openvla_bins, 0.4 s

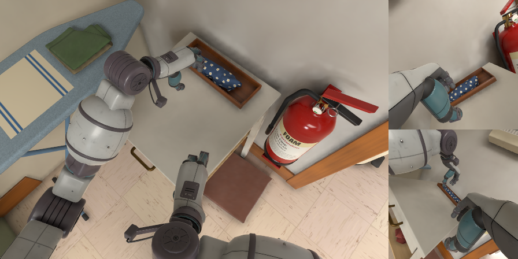R 0 135 651, 12 16 98, 23 -97 13, 60, tips 21 18 153, 30 98 155, 6 98 155. L -16 -172 773, 23 16 96, -66 75 4, 60, tips 22 -18 153, 30 -98 154, 6 -98 155. Base. Camera 782, -6 -37 -93

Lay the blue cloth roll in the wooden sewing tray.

128 128 128 128 128 128 129 128 128 128 128 128 128 128 128 128 115 139 121 126 130 129 129 128 128 128 128 128 128 128 128 128 128 128 128
